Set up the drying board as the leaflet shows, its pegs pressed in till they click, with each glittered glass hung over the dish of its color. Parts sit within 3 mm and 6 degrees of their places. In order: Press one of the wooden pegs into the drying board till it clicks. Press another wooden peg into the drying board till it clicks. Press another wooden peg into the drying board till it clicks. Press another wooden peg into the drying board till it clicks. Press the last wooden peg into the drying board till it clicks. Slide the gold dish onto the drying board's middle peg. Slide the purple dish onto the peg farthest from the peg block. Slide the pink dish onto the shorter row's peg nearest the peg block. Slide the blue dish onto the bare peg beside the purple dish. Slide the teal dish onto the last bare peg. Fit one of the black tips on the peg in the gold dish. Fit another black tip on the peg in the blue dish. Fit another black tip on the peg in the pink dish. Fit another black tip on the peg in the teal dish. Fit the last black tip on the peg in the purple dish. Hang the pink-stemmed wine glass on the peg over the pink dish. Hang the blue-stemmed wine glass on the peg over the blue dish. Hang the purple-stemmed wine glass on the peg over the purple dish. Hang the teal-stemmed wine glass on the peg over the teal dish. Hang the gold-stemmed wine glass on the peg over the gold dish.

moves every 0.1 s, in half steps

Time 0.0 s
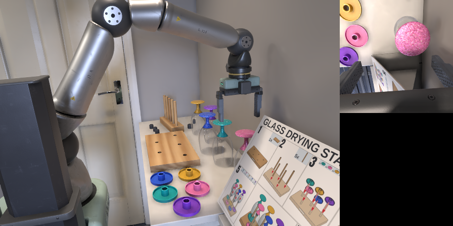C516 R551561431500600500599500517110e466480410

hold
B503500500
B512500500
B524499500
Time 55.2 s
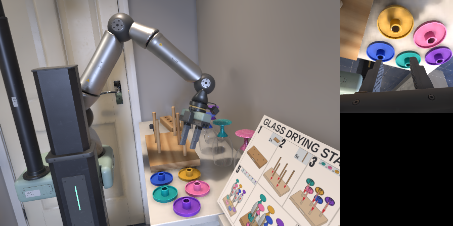C516 R509593449466590474562501422042e460484481

R500580500
R500558502
R500534500
R500514500
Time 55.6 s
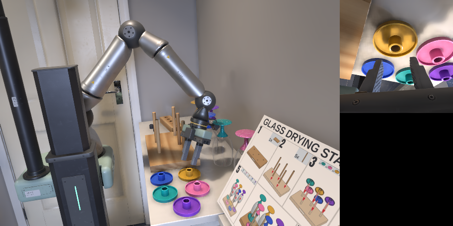C516 R509606449466590474562500422042e467489482

hold
hold
R500510500
R500522500
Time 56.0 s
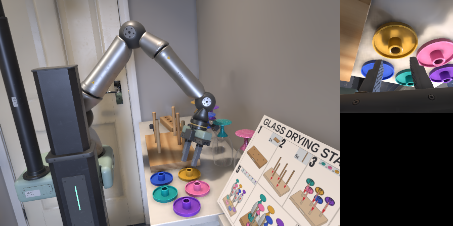C516 R509607449466590474562500422042e468490482

R500534500
R500538500
R500534500
R500524500
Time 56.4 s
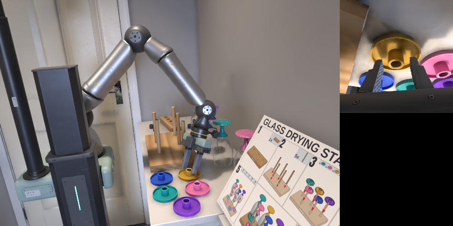C516 R509614449466590474562500422042e472494482

R500514500
hold
hold
R500500500500500500460
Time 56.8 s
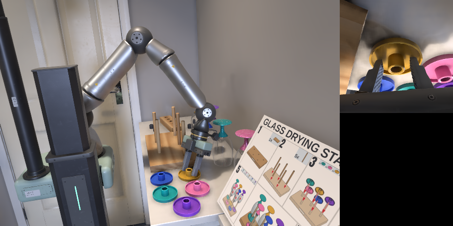C516 R509617449466590474562500422042e473495482

R500500500500500500460
R500500500500500500473
hold
R500496500
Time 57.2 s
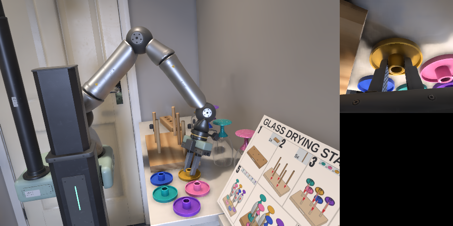C516 R509617449466590474562500422024e473495482

R500482500
R500464500
R500440500
R500416500
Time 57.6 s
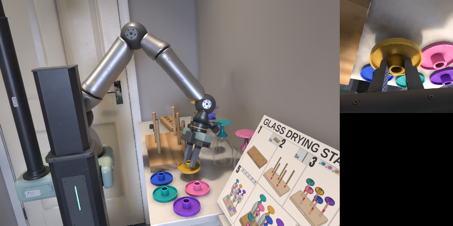C516 R509606449467590474562500422024e469491482

R500402500
R500396502
R501396508
R497398518
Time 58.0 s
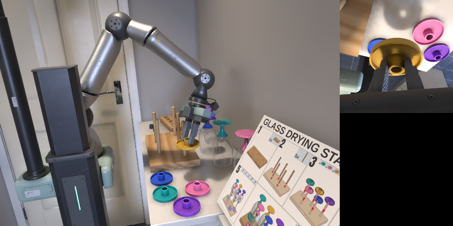C516 R509583450467591474562500422024e456481481

R496406538
R494420560
R493442582e464484510
R489462595
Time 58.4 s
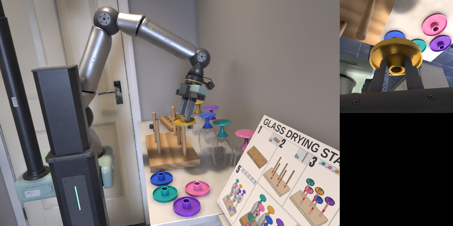C516 R508567465467590473562500422024e446476483

R488478601
R489486606
R489492606
R489496606
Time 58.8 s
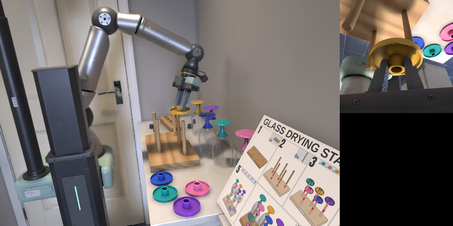C516 R505564489467590473562500422024e443475489

R490502600
R492508588
R494516564
R496520536
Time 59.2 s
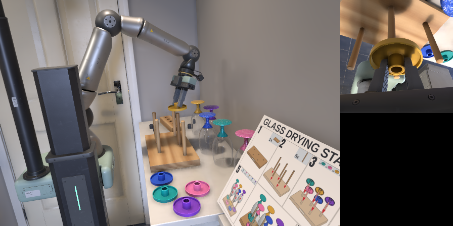C516 R504567505466590473562500422024e444477495

R500514514
R499504504
hold
hold
R500510500
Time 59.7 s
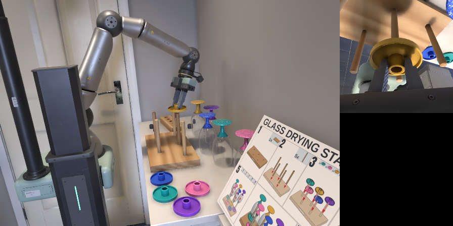C516 R503568506466590474562500422024e445478496

R498518500
R500522500
R500520500
R500522500
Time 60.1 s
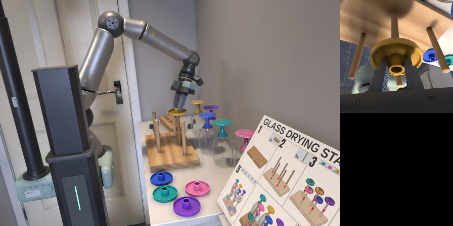C516 R503572506466590474562500422024e446478497

R500528500
R500546500
R500564500e525516506
R500576502e533520509
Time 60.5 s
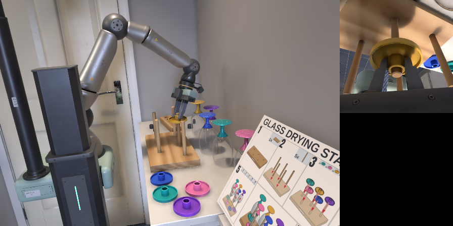C516 R503581506466590474562500422024e450481498

R500582500
R500582500
R500580500
R500568500500500498500
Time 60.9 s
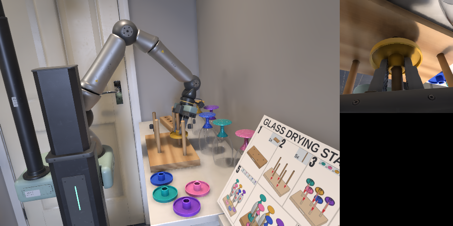C516 R503601506466590473562500422024e459487502

R500552500
R500534500
R500520500
R500508500
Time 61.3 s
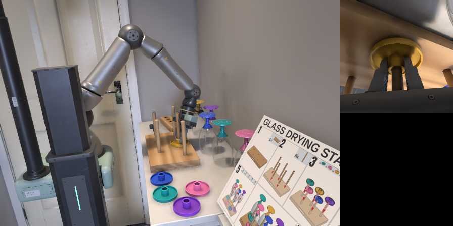C516 R503609506467590473562500422024e463491504

hold
hold
R500502500500500500518
hold
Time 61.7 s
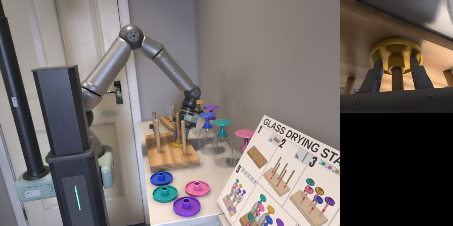C516 R503610506466590474562500422042e463491504

hold
hold
R500490500
R500474500
R500450500
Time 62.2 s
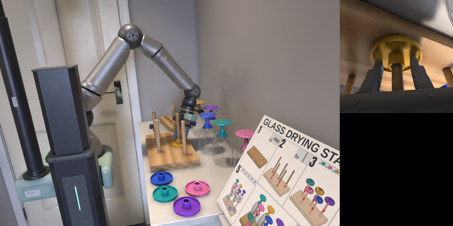C516 R503607506467590474562500422042e461490504

R500426500
R500406500
R500396500
R500394498
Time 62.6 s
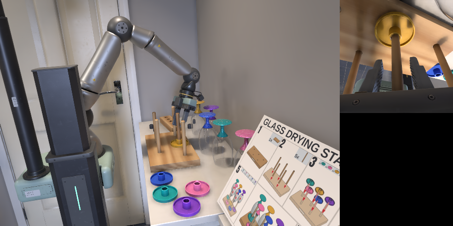C516 R503587506467591474562500422042e452482499

R501394496
R499406480500506500500
R499428453500514500500
R500458425500520502500
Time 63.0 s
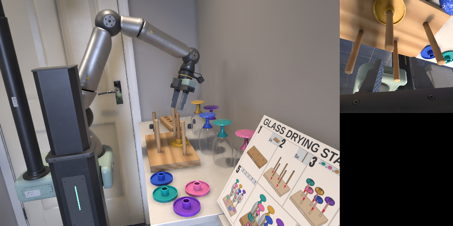C516 R503567501466591476558500419042e444476494

R499490407500524502500
R498514398500526502500
R500524399500526500500e513502468
R500530399498524500500e519504469
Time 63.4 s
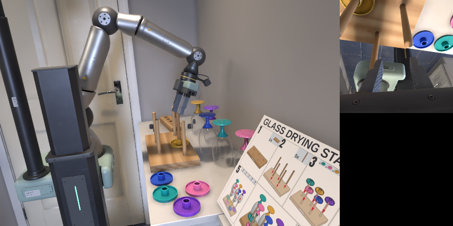C516 R503568480461591483541501409042e444476487

R500530399498524500500
R500530401500526500500
R500532401500526500500
R500532401500526500500
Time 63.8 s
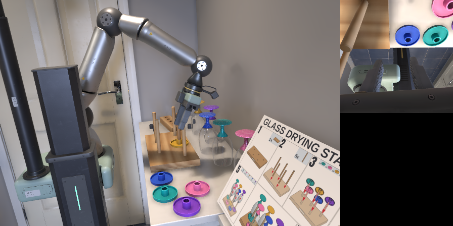C516 R503574460459590490525500403042e450478480

R502530401500526500500
R502530399498526500500
R500530399498526500500
R500530399500524500500
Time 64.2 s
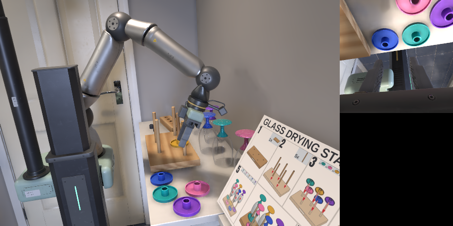C516 R503582435457590499502500400042e460483473

R502532401500524498500
R501540403498524498500
R500548409498524500500
R500562423500520500500e540550442
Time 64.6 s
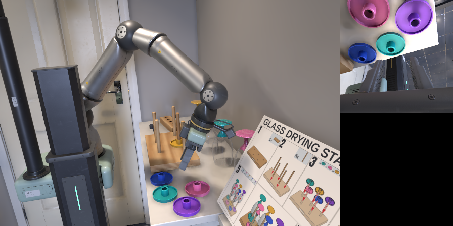C516 R503591413458590507483500401042e470492461

R501574441500514500500
R500570462500510500500
R501554484
R501532496
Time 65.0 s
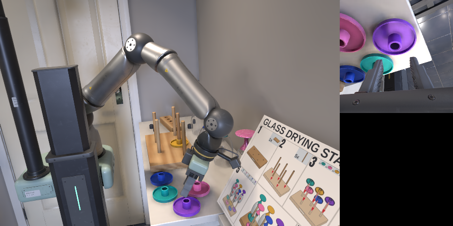C516 R503605404458590511475501403042e476502453

R500512500498500498500
hold
hold
hold
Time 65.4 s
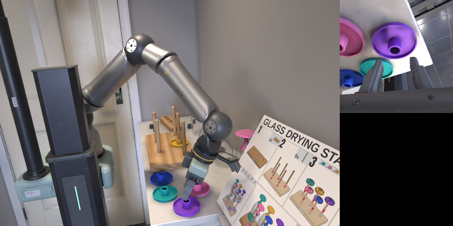C516 R503607404459591510475500403042e477502453

R500510500
R500522500
R502534500
R502538500
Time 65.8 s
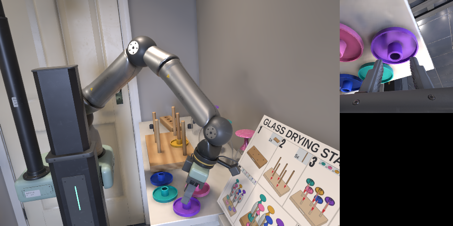C516 R503610404459591510476500403042e478505452

R500534500
R500524500
R500512500
R500504500
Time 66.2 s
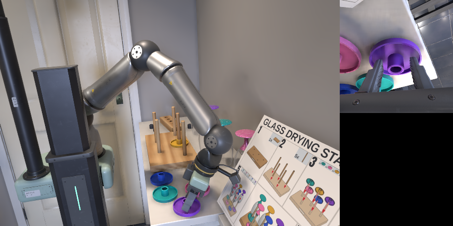C516 R504617404459591510476500403042e480508451

hold
R500500500500500500460
R500500500500500500460
R500500500500500500473
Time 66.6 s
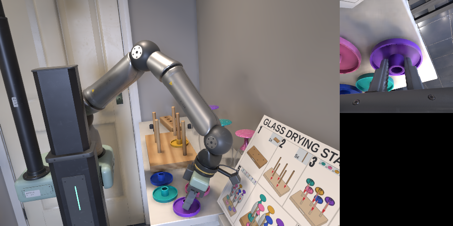C516 R504617404459591510476500403023e480508451

hold
R500490500
R500476502
R501458516
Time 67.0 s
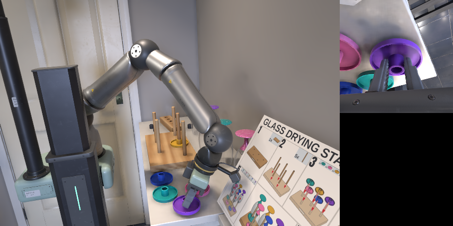C516 R504614404459591510476500403023e479506452

R502438537
R503428557
R503430571
R505436580
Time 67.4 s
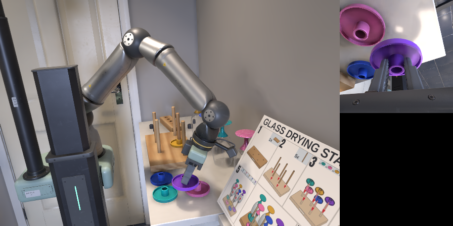C516 R504602414459591510476500403023e473496460

R505438586
R504442588
R504442588
R504442588
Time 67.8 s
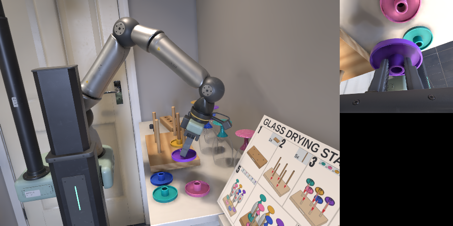C516 R505586435459591510476500403023e464486471

R506442588
R507442586
R506442588
R504444588
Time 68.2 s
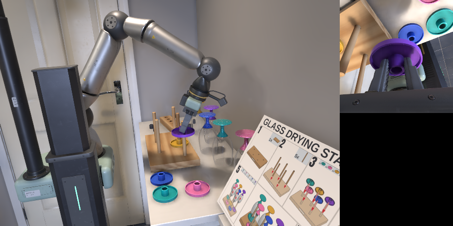C516 R506575452459591510476500403023e455480478

R504446590
R505458586
R506478578
R505500559
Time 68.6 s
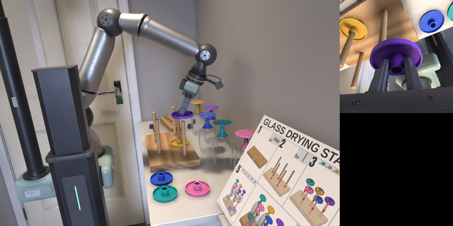C516 R507564474459591510476500403023e449477484

R503520533
R500524512
R499512504
hold
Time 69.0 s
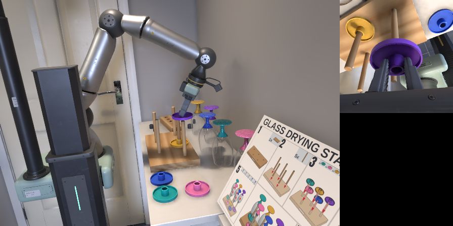C516 R508568478459591510476500403023e450478485

hold
hold
R502510500
R502520500e509504493
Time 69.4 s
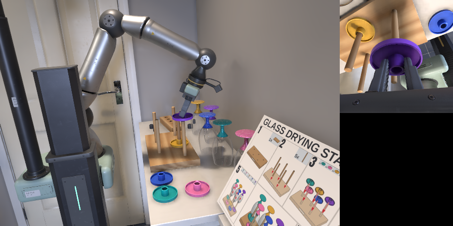C516 R508569478459591510476500403023e450478485

R502522500
R500518500
R500522500
R500528500
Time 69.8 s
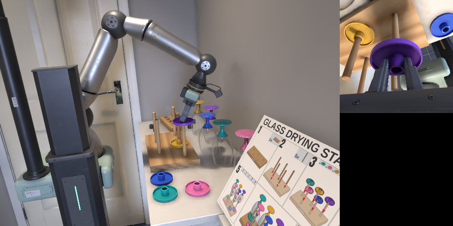C516 R508574478459591510476500403023e452479485

R500546500
R500564500
R500576500
R500582500
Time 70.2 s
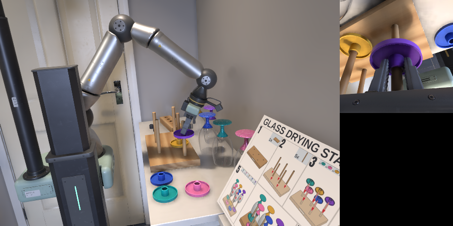C516 R508589478459590510476500403023e458483486

R500584500
R500580500
R500566500
R500550500
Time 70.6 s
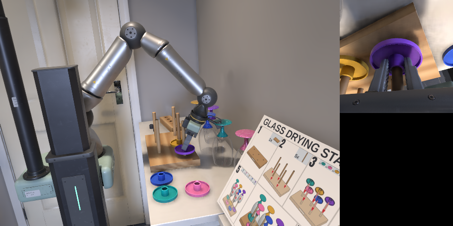C516 R508605479459590510476500403023e467490487

R500534498
R500520498
R500510500
hold
hold
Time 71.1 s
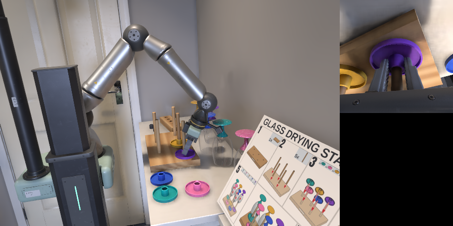C516 R508609478459591510476500403023e470492488

R500500500
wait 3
R500500500500500500519
hold
hold
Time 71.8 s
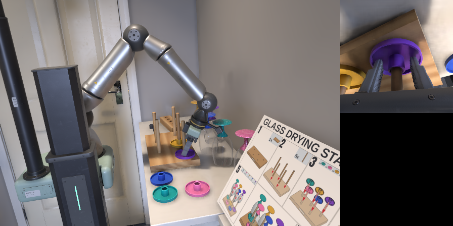C516 R508609478459591510476500403042e470492488

hold
R500494500
R500480500
R500458500
R500432500
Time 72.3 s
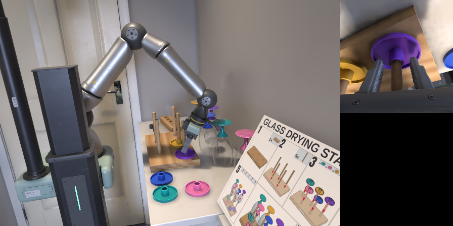C516 R508606478459591510475500403042e467490487

R500412500
R500400502
R500398500
R501400496
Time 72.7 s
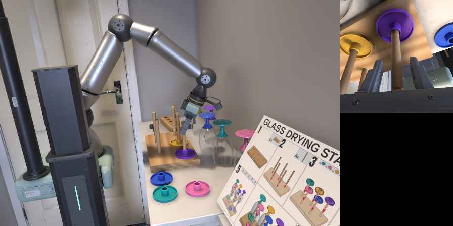C516 R508583478459591510476500403042e456482486

R502414486
R504442464500496502500
R508478438500494502500
R511512417500494502500
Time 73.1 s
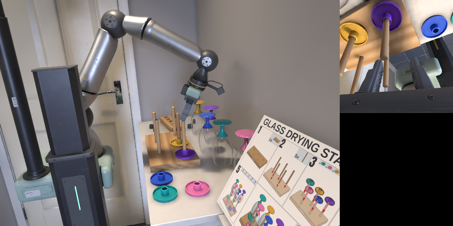C516 R509570470459591509478500402042e453479483

R511534407500494500500
R511546405500494500500
R511550407500494500500
R511554407500492500500
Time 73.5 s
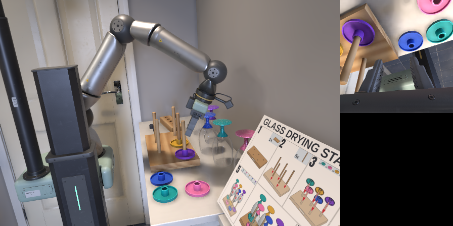C516 R511579450458590508482500402042e462485477

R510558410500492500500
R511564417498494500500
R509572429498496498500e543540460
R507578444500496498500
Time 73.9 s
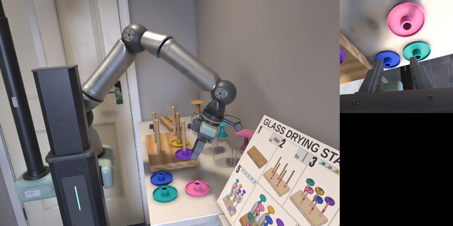C516 R514594431458590506487500401042e473494469

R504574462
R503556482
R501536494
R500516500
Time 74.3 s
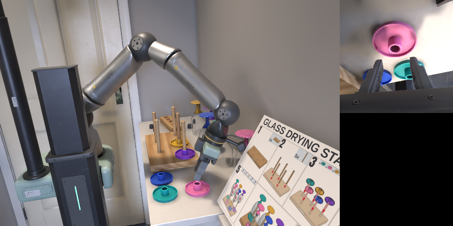C516 R514606426458590506488500401042e479501465

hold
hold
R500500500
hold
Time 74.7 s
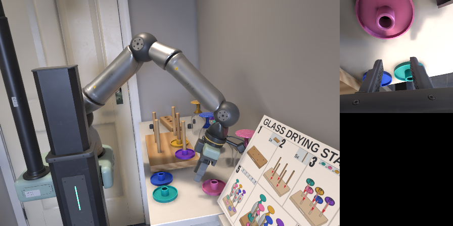C516 R514607426458591505488500401042e479501465

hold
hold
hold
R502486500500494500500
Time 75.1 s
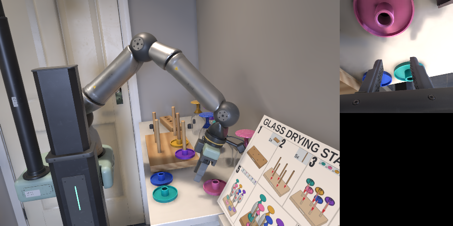C516 R514607426458591505488500401042e479501465

R504472501500486500500
R506468499500474500500
R511472498500460500500
R514478498500446500500
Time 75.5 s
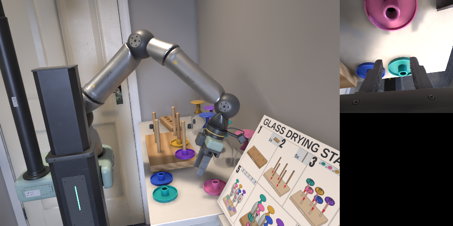C516 R516600426458591497508501400042e476498467

R516484499498438500500
R520490499498436500500
R520492499500436500500
R520498499500436502500
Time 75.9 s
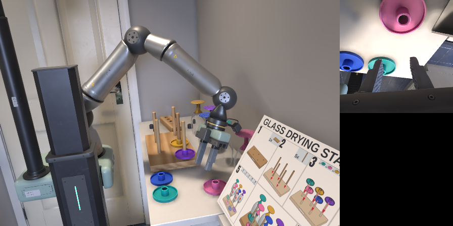C516 R519598426463591479549500413042e473494472

R522500500498436500500
R522502500500436500500
R522504500500436500500
R524508502500436498500
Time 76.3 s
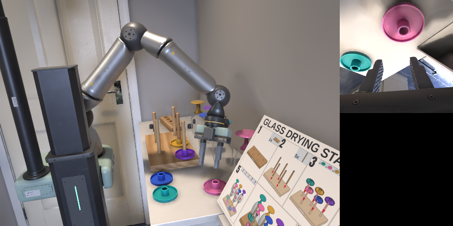C516 R525598425479590463588500452042e470491474

R522514503500436500500
R520520503500442500500
R518526503500454498500
R512530502500470498500
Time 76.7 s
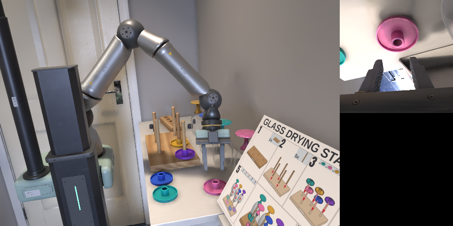C516 R530603426497591458600500494042e467489473

R506530501500484500500
R502518500
R500504500500498500500
R500500500
